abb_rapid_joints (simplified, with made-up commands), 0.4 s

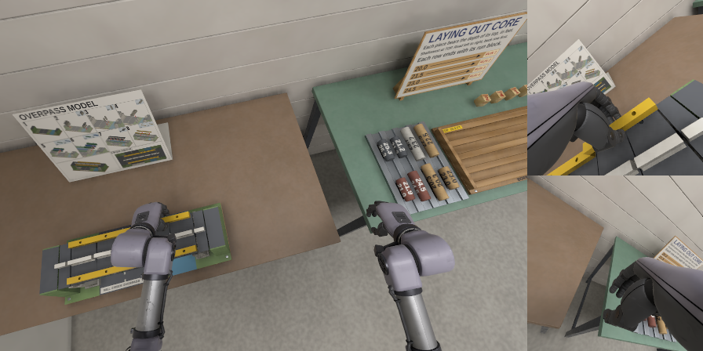R joints -26 20 128 10 -64 14, 349 -330 208, 1 0 -100, 100 0 1, 30, tips 15 24 124, 22 69 125, 5 70 125, -11 40 66, -27 38 59. L joints -21 6 116 -6 -59 19, 367 318 155, 2 -1 -100, -97 -24 -2, 13, tips 15 -32 124, 22 -60 125, 5 -60 125, -12 -43 55, -28 -40 51. Torso joints 698. Base. Head 0 69. Camera 216 0 935, 36 0 -93, 0 -100 0
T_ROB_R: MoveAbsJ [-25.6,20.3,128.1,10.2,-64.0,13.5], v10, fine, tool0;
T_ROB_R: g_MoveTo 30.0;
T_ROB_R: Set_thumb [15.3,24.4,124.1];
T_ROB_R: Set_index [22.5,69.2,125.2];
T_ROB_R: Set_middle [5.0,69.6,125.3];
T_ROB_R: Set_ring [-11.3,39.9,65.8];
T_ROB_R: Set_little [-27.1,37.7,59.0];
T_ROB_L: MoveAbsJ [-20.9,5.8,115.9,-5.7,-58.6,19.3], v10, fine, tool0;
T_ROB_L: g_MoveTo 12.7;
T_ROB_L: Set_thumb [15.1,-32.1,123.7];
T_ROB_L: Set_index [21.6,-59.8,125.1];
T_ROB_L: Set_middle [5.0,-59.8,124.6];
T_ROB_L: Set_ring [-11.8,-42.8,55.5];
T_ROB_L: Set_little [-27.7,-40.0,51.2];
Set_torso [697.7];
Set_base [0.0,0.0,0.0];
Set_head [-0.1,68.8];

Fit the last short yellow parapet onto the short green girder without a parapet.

T_ROB_R: g_MoveTo 30.1;
T_ROB_R: Set_thumb [15.4,24.5,124.1];
T_ROB_R: Set_index [22.7,69.2,125.2];
T_ROB_R: Set_middle [5.0,70.3,125.3];
T_ROB_R: Set_ring [-11.5,40.1,65.4];
T_ROB_R: Set_little [-27.1,37.7,59.1];
T_ROB_L: MoveAbsJ [-20.4,5.9,112.3,-5.5,-55.9,19.0], v50, fine, tool0;
T_ROB_L: g_MoveTo 0.0;
T_ROB_L: Set_thumb [17.1,-50.3,117.2];
T_ROB_L: Set_index [20.6,-49.3,120.9];
T_ROB_L: Set_middle [5.0,-51.5,120.8];
T_ROB_L: Set_ring [-11.7,-42.9,55.4];
T_ROB_L: Set_little [-27.5,-40.1,51.2];
Set_base [0.0,0.1,0.0];
Set_head [-0.2,68.8];
